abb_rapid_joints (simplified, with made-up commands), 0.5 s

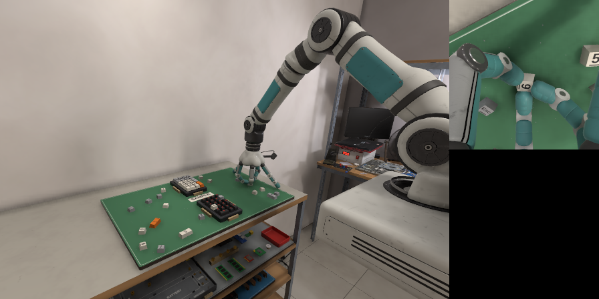R joints 6 43 97 0 39 -110, 618 -53 16, 0 0 -100, -24 97 0, 14, tips 0 -14 134, 111 -36 131, 9 12 134, -9 12 134, -111 -36 131. Torso joints 698. Base. Camera -27 583 415, 76 -58 -27, -60 -80 4
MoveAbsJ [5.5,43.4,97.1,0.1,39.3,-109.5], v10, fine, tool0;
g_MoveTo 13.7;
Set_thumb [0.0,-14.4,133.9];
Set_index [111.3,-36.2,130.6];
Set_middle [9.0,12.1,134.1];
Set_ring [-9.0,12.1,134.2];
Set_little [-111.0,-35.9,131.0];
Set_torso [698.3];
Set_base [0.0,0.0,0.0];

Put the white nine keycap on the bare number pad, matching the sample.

MoveAbsJ [4.5,39.6,98.6,0.0,41.7,-102.1], v80, fine, tool0;
g_MoveTo 0.0;
Set_thumb [0.0,-12.5,130.5];
Set_index [108.1,-35.2,133.8];
Set_middle [7.1,10.2,130.7];
Set_ring [-7.1,10.2,130.8];
Set_little [-107.5,-34.8,133.4];
